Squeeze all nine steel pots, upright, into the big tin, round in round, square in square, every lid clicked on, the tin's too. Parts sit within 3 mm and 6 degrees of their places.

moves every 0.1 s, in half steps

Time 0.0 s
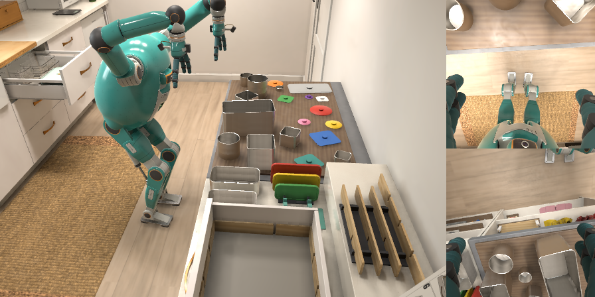C533 R453642597500600500520500598126t500425646i512574647m488574647e382606599 L488654699500600500479500402126t500575645i512426647m488426647e479610772

hold
R498492500e496488506 L498492500e504504498
R496476502500500498500e491464518 L496474500500500498500e510502497
R496456502e486440525 L496456500e506492496
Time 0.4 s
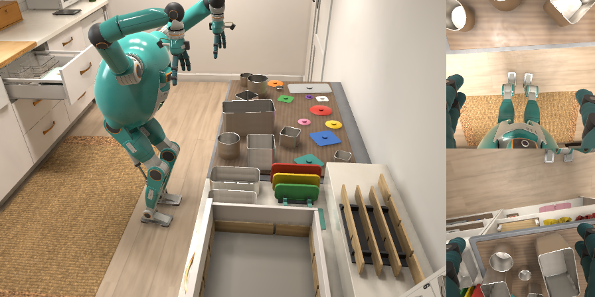C533 R453638597501600500520500598126t500425646i512574647m488574647e381602601 L488649699501600500479500402126t500575645i512426647m488426647e480610772

R494444502498500498500e488428531 L496444502498500498500e500480494
R496442500498500498500e490428531 L496442502e494474494
R498452500500500498500e492434528 L498454502500500498500e490474493
R498460500e494436526 L500462498e486472493
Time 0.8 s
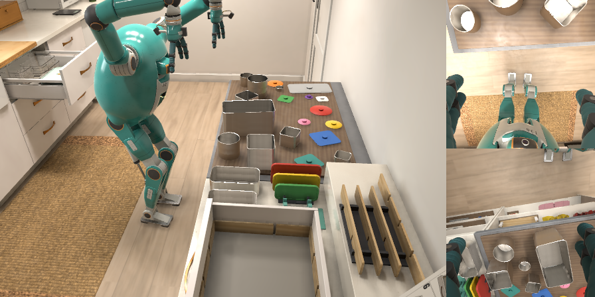C533 R452626597503600499520500598126t500425646i512574647m488574647e378587608 L487637700503600499479500402126t500575645i512426647m488426647e479604771

R502466498e500436528 L502466498e484474493
R506478498500500502500e509444523 L504480500502500504500e482480493
R510500499500500504500e516468509 L510502499e490498493
R510512497 L510512499500500504500e502512492
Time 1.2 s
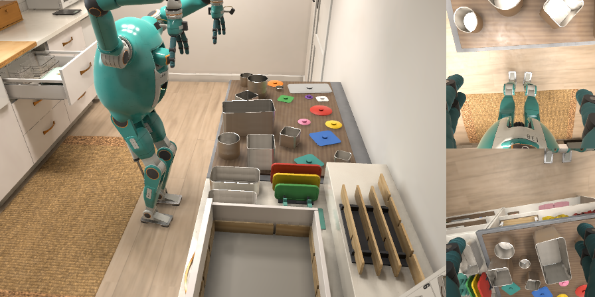C533 R453623597501600499520501598126t500425646i512574647m488574647e380575612 L488634699500600500479500402126t500575645i512426647m488426647e475600769

R504510496502500502500 L504510498
hold
hold
hold
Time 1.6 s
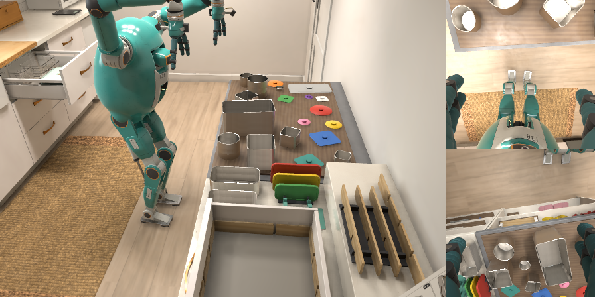C533 R453623597500600500520500598126t500425646i512574647m488574647e381576612 L488635699500600500479500402126t500575645i512426647m488426647e476602769

hold
R502500500 L502500500
hold
hold
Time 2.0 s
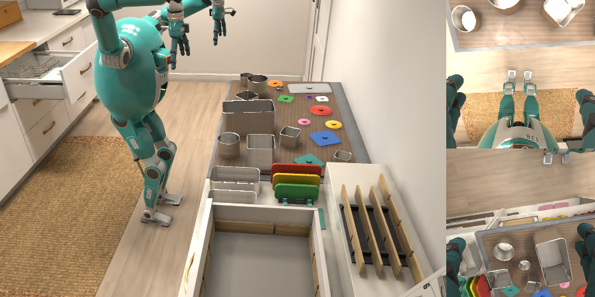C533 R453623597500600500520500598126t500425646i512574647m488574647e381576612 L489635699500600500479500402126t500575645i512426647m488426647e476602769

hold
hold
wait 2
L483498513t500498500i500502500m500502500e495486518
L466498526t500490500i500510500m500510500e488472537
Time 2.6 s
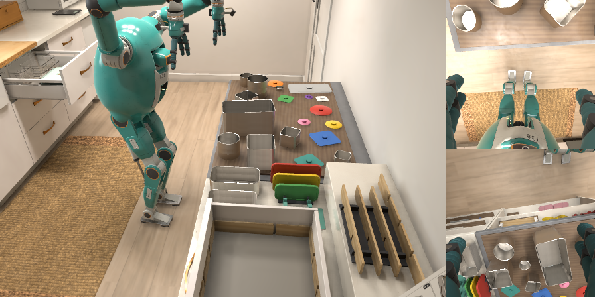C533 R453623597500600500520500598126t500425646i512574647m488574647e381576612 L487635700500600500479500402126t500575646i512426647m488426647e476601770

L450498541t500488500i500512500m500512500e481462555
L441500549t500489500i500511500m500511500e482470561
L447500545t500492500i500511500m500511500e487484551
L460500534t500493500i500511500m500511500
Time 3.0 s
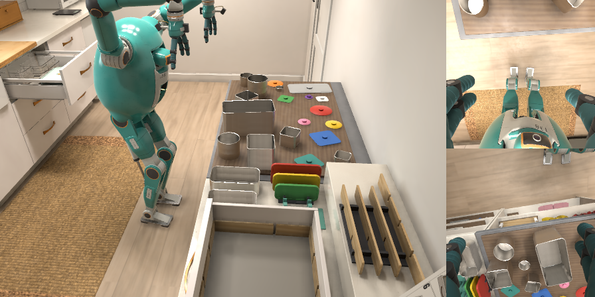C533 R453623597500600500520500598126t500425646i512574647m488574647e381576612 L476635710500600500479500402104t500562646i512440647m488440647e472595782

L477498519t500494500i500511500m500511500
Lt500494500i500511500m500511500
Lt500494500i500511497m500511497
Lt500493500i500511493m500511493
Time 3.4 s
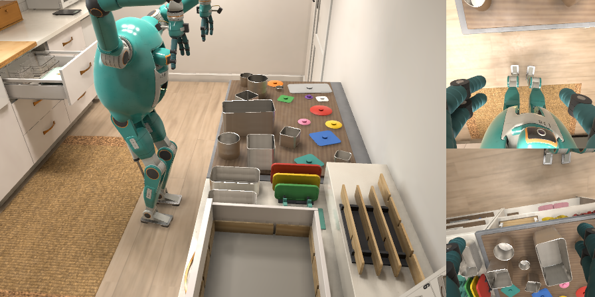C533 R453623597500600500520500598126t500425646i512574647m488574647e381576612 L473635712500600500479500402084t500554646i512454646m488454646e472595785

Lt500492499i500512487m500512487
Lt500491497i500512486m500512486
Lt500491494i500511490m500511490
Lt500491491i500510495m500510495 B502499496
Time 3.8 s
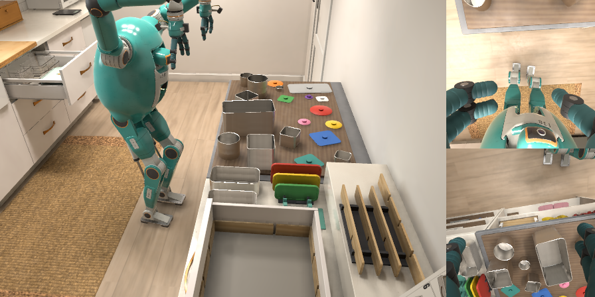C533 R453623597500600500520500598126t500425646i512574647m488574647e381576612 L473635712500600500479500402058t500544643i512469632m488469632e472595785

Lt500489488i500510499m500510499 B508496488
Lt500489489i500505500m500505500 B515493478
Lt500491493i500505500m500505500 B521490468
Lt500493497i500502500m500502500 B526487458
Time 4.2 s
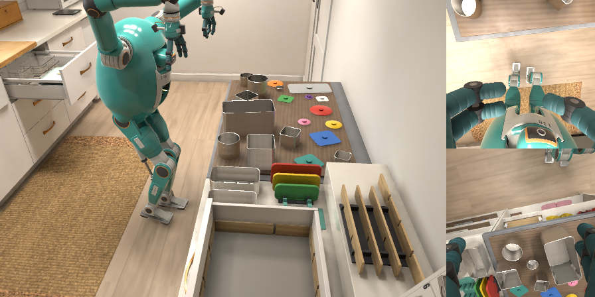C533 R450623589501600500526500597126t500425646i512574647m488574647e379576608 L477635703500600500473500404037t500531630i512477631m488477631e481595775

Lt500494499 B532484450
Lt500495500 B536482443
Lt500496500 B540479436
Lt500495499i500502499m500502499 B544477430
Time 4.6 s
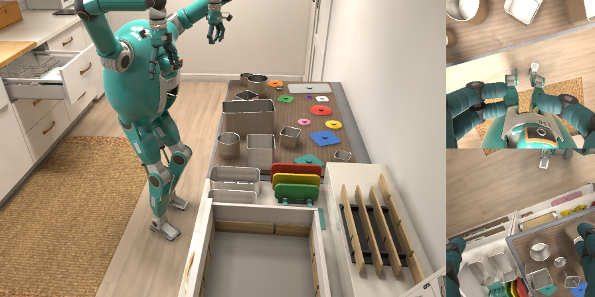C533 R440623568501600500542500591126t500425646i512574647m488574647e373576599 L486635675500600500457500410029t500525630i512479631m488479631e502595746

Lt500500499i500501500m500501500 B546475426
Lt500498499i500503499m500503499 B548474423
Lt500500501i500499500m500499500 B549474422
Li500499500m500499500 B549473421
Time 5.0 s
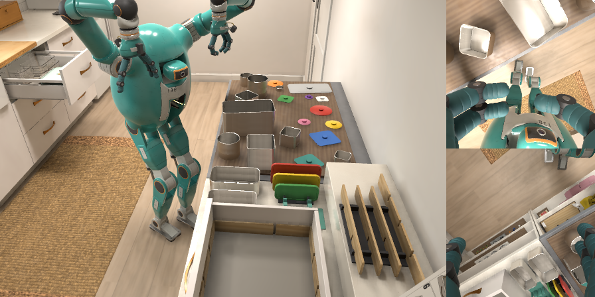C533 R421623541501600500562500578126t500425646i512574647m488574647e363576588 L491635635500600500437500422025t500522629i512480630m488480630e522595701

B549473421
B548474423
B545476427
B542478432
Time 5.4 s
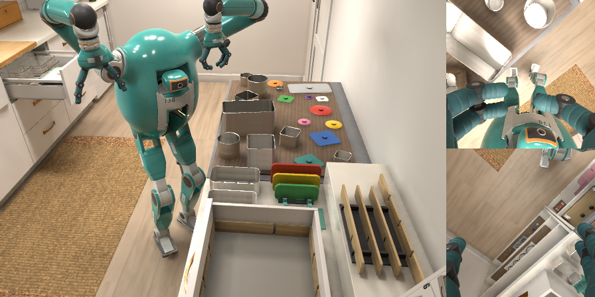C533 R396623520501600500579500562126t500425646i512574647m488574647e350576579 L486635595500600500421500439026t500522630i512479630m488479630e532595651

R498498504 B539480438
B535482445
B530485452
B524488461
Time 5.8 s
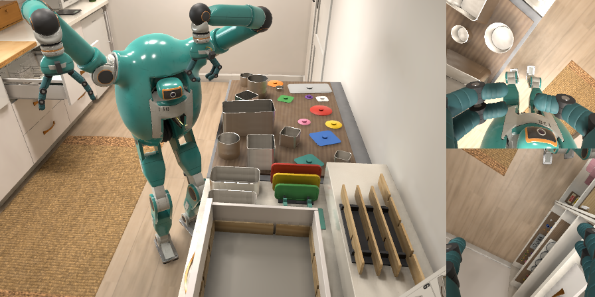C533 R374624509500600500588500547126t500425646i512574647m488574647e340576575 L476635567500600500411500454026t500522630i512479630m488479630e531595615

B519491470
B513494480
B506497490
hold
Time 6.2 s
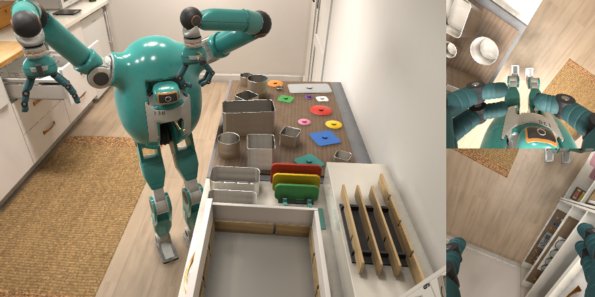C533 R365623506500600500591500541126t500425646i512574647m488574647e335576574 L471635557500600500408500460026t500522630i512479630m488479630e529595601

hold
hold
hold
hold
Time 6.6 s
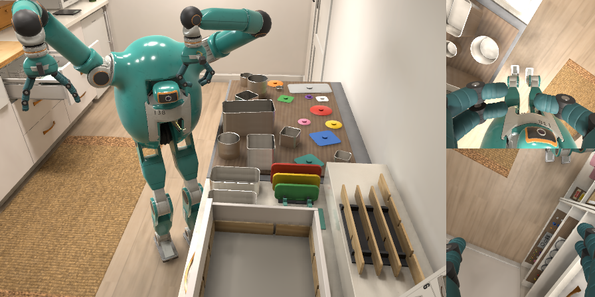C533 R366623506500600499591500541126t500425646i512574647m488574647e336576574 L471635558500600500408500460026t500522630i512479630m488479630e529595601

hold
hold
L502500504
L515508513
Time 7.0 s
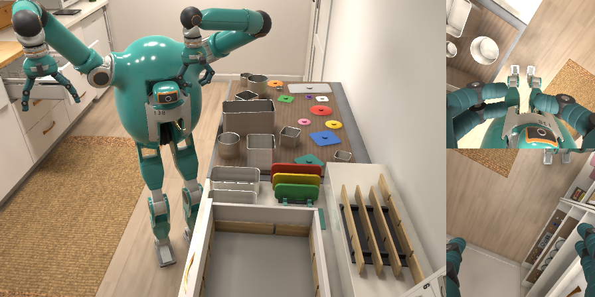C533 R366623506500600500591500541126t500425646i512574647m488574647e336576574 L471635558500600500408500460026t500522630i512479630m488479630e529595601

L532514528500498500500
L551522545
L565528558500496500500
L572530562
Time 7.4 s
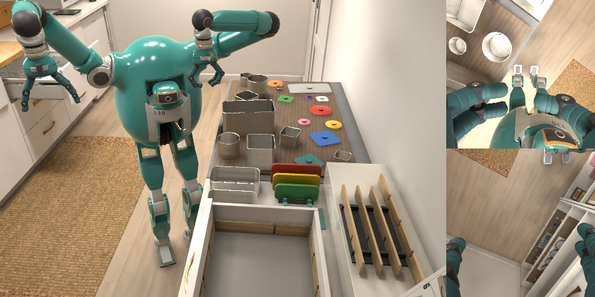C533 R366623506500600500591500541126t500425646i512574647m488574647e336576574 L481639566500600499409500458026t500522630i512479630m488479630e540598611

L576530563502496500500
L579532561502496500500e555524593
L579532559502496500500e546522599
L581532559500496500500e536522602
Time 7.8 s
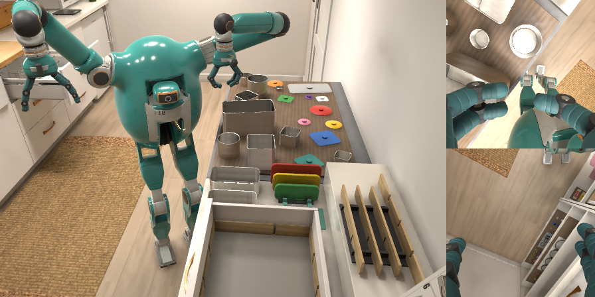C533 R366623506500600500591500541126t500425646i512574647m488574647e336576574 L499646580499600500410499455026t500522630i512479630m488479630e552603631

L583532555500496498500e526522602
L585532555
L585530557500496500500
L583534561502496500500
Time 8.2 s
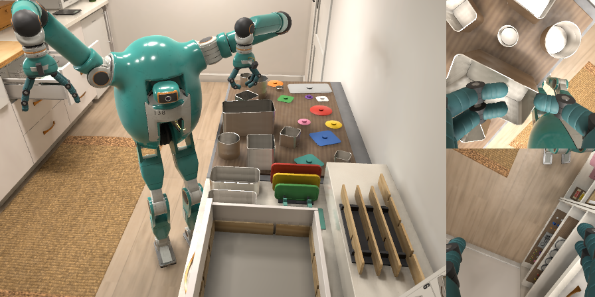C533 R366623506500600500591500541126t500425646i512574647m488574647e336575574 L517654592499600499412499453026t500522630i512479630m488479630e556609656

L580532563500496498500
L576530567500496498500
L574530572
L570532576500496500500
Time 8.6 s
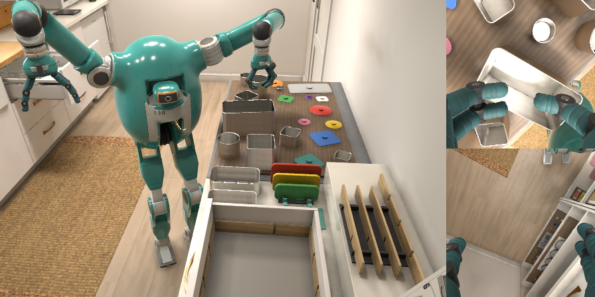C533 R366623506500600500591500541126t500425646i512574647m488574647e336576574 L534661607500600499413499451026t500522630i512479630m488479630e551610680

L568532578e455506591
L566532576502496498500
L566532574500496498500
L566532574500496498500
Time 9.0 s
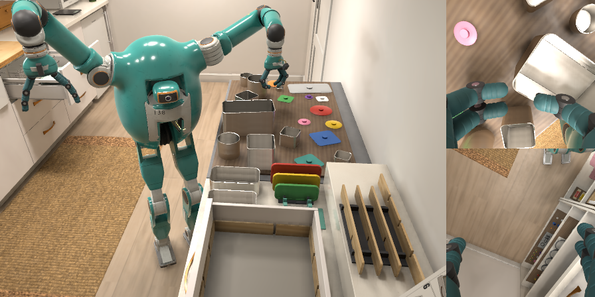C533 R366623506500600500591500541126t500425646i512574647m488574647e336575574 L549668624500600500415500448026t500522630i512479630m488479630e540611699

L566530572500496500500
L570530570502496500500e466504536
L572532568e474506527
L572532564500496498500e481504519
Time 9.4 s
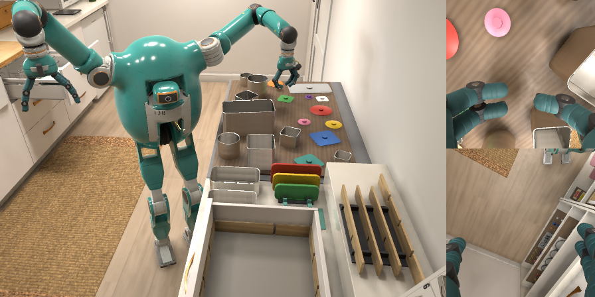C533 R366623506500600500591500541126t500425646i512574647m488574647e336576574 L565675640499600500416499446026t500522630i512479630m488479630e533612707

L574530564500496498500e487502513
L574532566502496498500e496502506
L574532564e500502500
L576532567500496498500e506504496
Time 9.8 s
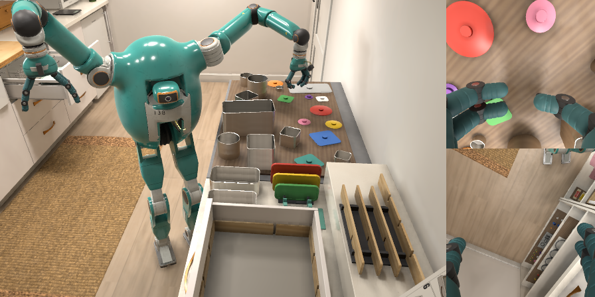C533 R366623506500600499591500541126t500425646i512574647m488574647e336576574 L581682654500600500418500443026t500522630i512479630m488479630e531612709

L574532566e510506493
L574532568500496498500e517508489
L574532568502496500500e523510481
L576530569500496500500e527510478
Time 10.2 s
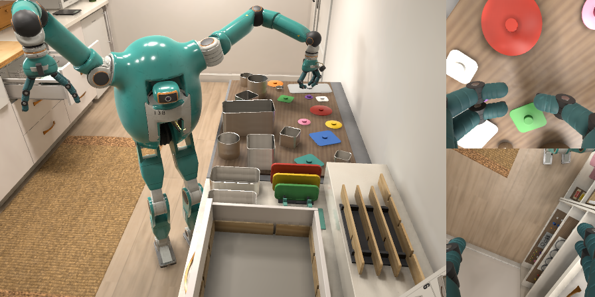C533 R366623506500600500591500541126t500425646i512574647m488574647e336576574 L600690671499600500420499440026t500522630i512479630m488479630e537615704

L576532569500496498500e532512472
L574532568502496498500e536516464
L568532564502496500500
L557524551
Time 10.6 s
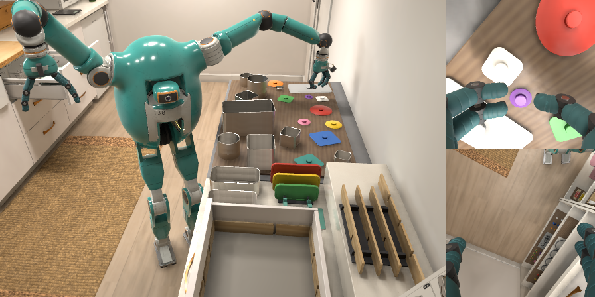C533 R366623506500600500591500541126t500425646i512574647m488574647e336576574 L614697684499600500421499438026t500522630i512479630m488479630e544617697

L544516539500498498500
L525508521
hold
L500500502502500498500
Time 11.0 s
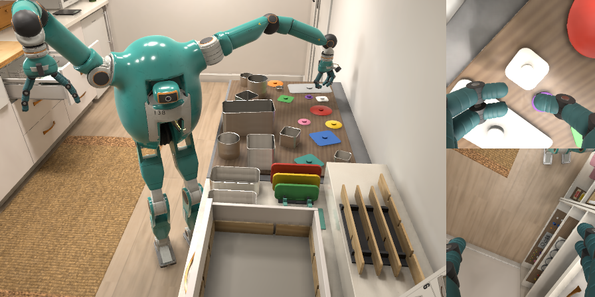C533 R366623506500600500591500541126t500425646i512574647m488574647e336576574 L620699689499600499422499438026t500522630i512479630m488479630e548619691

hold
L500500500
L500504498
L501520490
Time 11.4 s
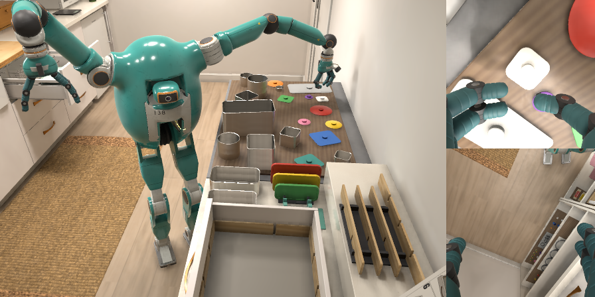C533 R366623506500600500591500541126t500425646i512574647m488574647e336575574 L620699689500600500422500437026t500522630i512479630m488479630e548619691

L501536482e516496471
L501548482e520496459
L501554488
L500540494
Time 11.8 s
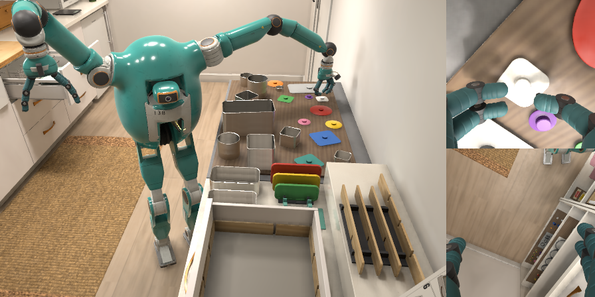C533 R366623506500600500591500541126t500425646i512574647m488574647e336576574 L620709685500600500422500438026t500522630i512479630m488479630e552619683

L500524498
L500518502
L500518500
L500512500
